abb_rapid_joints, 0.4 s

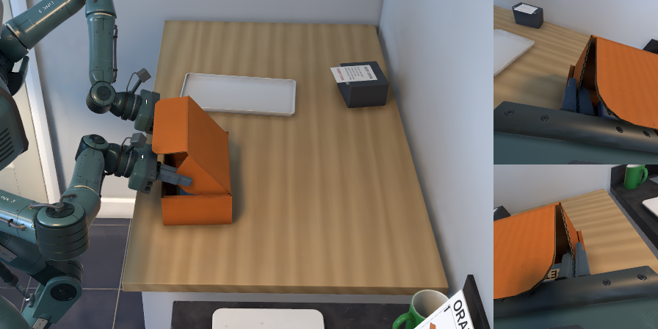R joints 99 35 -104 127 -159 87 102, 520 -101 128, 93 -1 -36, -1 -100 -1, 2. L joints 122 27 -130 129 -152 78 124, 518 110 126, 93 1 -36, 2 -100 2, 2. Torso joints 354. Base. Camera 558 -1332 1187, 6 77 -64, 100 -5 3
T_ROB_R: MoveAbsJ [98.7,35.4,-104.3,127.4,-158.6,87.3,102.2], vmax, fine, tool0;
T_ROB_R: g_MoveTo 2.1;
T_ROB_L: MoveAbsJ [122.4,26.6,-129.6,128.6,-152.1,77.5,124.2], vmax, fine, tool0;
T_ROB_L: g_MoveTo 2.1;
Set_torso [354.3];
Set_base [0.0,0.0,0.0];

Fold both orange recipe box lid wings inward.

T_ROB_R: MoveAbsJ [108.4,31.5,-120.3,128.9,-164.6,84.3,114.0], vmax, fine, tool0;
T_ROB_R: g_MoveTo 0.0;
T_ROB_L: MoveAbsJ [120.3,24.5,-133.3,129.8,-161.2,81.5,127.6], vmax, fine, tool0;
T_ROB_L: g_MoveTo 0.0;
Set_torso [355.1];
